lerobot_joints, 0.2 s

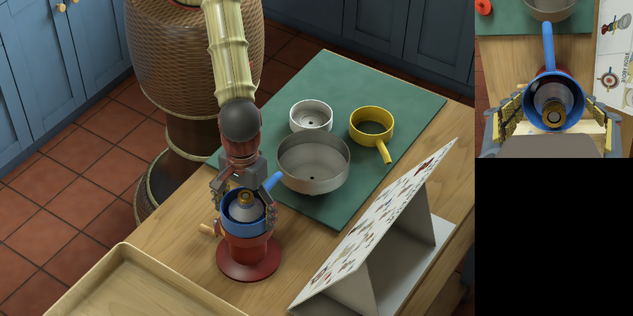R joints 36 44 22 60 1 55 -136, 629 -434 148, 0 2 -100, 99 16 0, 110. Torso joints 246. Camera 1427 -1200 1444, -51 48 -71, 71 70 -4
{"j1.pos": 36.4, "j2.pos": 44.4, "j3.pos": 22.0, "j4.pos": 59.6, "j5.pos": 1.2, "j6.pos": 54.5, "j7.pos": -136.2, "grip.pos": 84, "t1.pos": 246.3}

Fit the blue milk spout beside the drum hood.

{"j1.pos": 36.4, "j2.pos": 45.2, "j3.pos": 20.2, "j4.pos": 60.8, "j5.pos": 1.2, "j6.pos": 54.4, "j7.pos": -136.2, "grip.pos": 95, "t1.pos": 246.3}
